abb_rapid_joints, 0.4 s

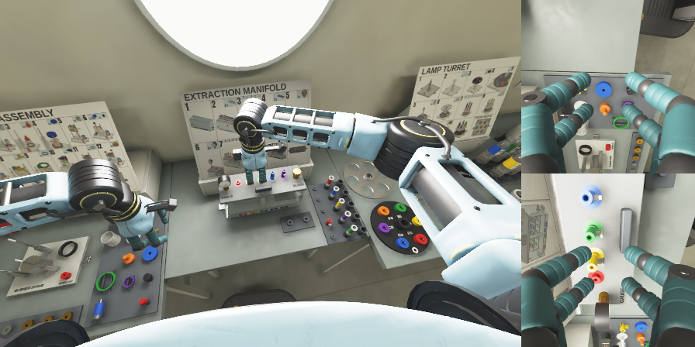R joints 77 17 -89 85 -103 86 62, 476 -16 205, 1 0 -100, -99 -10 -1, 30, tips 19 -23 131, 19 23 131, -19 22 131, -19 -23 131. L joints 106 76 -124 140 -102 75 -108, 316 244 220, 0 0 -100, -99 -12 0, 32, tips 19 24 131, 19 -24 131, -19 -24 131, -19 23 131. Torso joints 828. Base. Head -5 55. Camera 125 -4 717, 57 -5 -82, -9 -100 0
T_ROB_R: MoveAbsJ [76.8,16.8,-89.2,84.6,-102.8,85.5,62.3], vmax, fine, tool0;
T_ROB_R: g_MoveTo 30.4;
T_ROB_R: Set_thumb [18.7,-23.3,130.7];
T_ROB_R: Set_index [18.6,23.3,131.1];
T_ROB_R: Set_middle [-18.6,22.3,130.8];
T_ROB_R: Set_ring [-18.6,-23.0,130.6];
T_ROB_L: MoveAbsJ [105.6,75.6,-123.6,139.8,-102.2,74.8,-108.2], vmax, fine, tool0;
T_ROB_L: g_MoveTo 31.9;
T_ROB_L: Set_thumb [19.1,23.9,131.1];
T_ROB_L: Set_index [18.6,-24.1,131.1];
T_ROB_L: Set_middle [-18.6,-23.6,130.8];
T_ROB_L: Set_ring [-18.6,23.5,130.7];
Set_torso [827.7];
Set_base [0.0,0.0,0.0];
Set_head [-5.1,55.1];

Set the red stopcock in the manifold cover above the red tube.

T_ROB_R: MoveAbsJ [73.3,39.3,-91.6,106.8,-106.1,82.2,63.0], vmax, fine, tool0;
T_ROB_R: g_MoveTo 30.5;
T_ROB_R: Set_thumb [18.7,-23.1,130.8];
T_ROB_R: Set_index [18.6,23.4,130.9];
T_ROB_R: Set_middle [-18.6,23.1,130.9];
T_ROB_R: Set_ring [-18.6,-23.9,130.8];
T_ROB_L: MoveAbsJ [105.5,75.6,-123.7,139.7,-102.2,74.8,-108.3], vmax, fine, tool0;
T_ROB_L: g_MoveTo 31.6;
T_ROB_L: Set_index [18.6,-23.9,131.1];
T_ROB_L: Set_middle [-18.6,-23.2,130.8];
T_ROB_L: Set_ring [-18.6,23.7,130.7];
Set_base [0.2,0.0,0.0];
Set_head [-5.3,55.0];
